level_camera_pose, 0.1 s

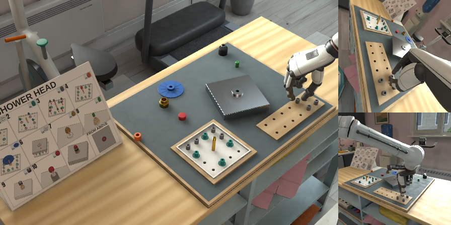R 449 1097 1224, 0 100 0, -100 0 6, 6, tips 21 47 176, 22 87 178, 9 62 105, -14 57 93, -30 55 85. Base. Camera 2008, 0 69 72, 100 0 0
R612774556500600500400500506006t500500500i500500500m500500500r500500500l500500500 B500500500

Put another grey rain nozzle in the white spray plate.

R612775556500600500400500506006t500501500
